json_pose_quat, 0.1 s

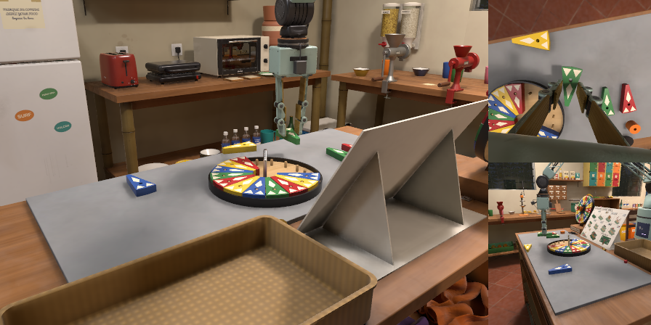R 899 -226 112, 1 -2 -100, -31 -95 1, 40. Base. Camera 6 592 431, 76 -55 -34, -59 -81 -1
{"arm": {"position": [0.899, -0.226, 0.112], "rotation": [0.006, 0.988, -0.155, 0.008], "gripper": 0.040}, "base": [0.000, 0.000, 0.000]}

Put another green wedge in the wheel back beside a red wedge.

{"arm": {"position": [0.884, -0.165, 0.112], "rotation": [0.002, 0.983, -0.185, -0.001], "gripper": 0.028}}
